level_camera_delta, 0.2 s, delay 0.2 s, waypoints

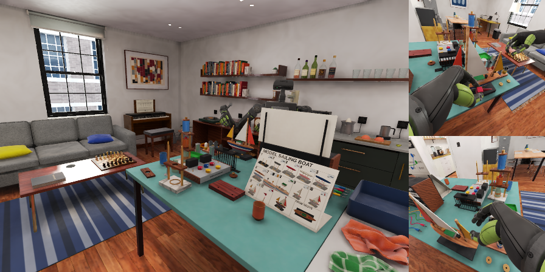R 238 346 1869, 48 74 -47, -68 -3 -73, 18, tips 15 30 124, 23 63 126, 6 63 125, -10 40 66, -22 39 60. L 477 379 1778, -43 72 55, 82 5 57, 2, tips 16 -36 124, 17 -61 126, 7 -45 62, -10 -43 56, -22 -42 51. Base. Camera 1404, 1 24 97, 100 -3 0

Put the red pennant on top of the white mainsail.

R485477523502505498501t500500500i500501500m499499500r500499500l500500500 L445369480484492504498t502488496i501511497m500500500r500500500l501501500 B500500500
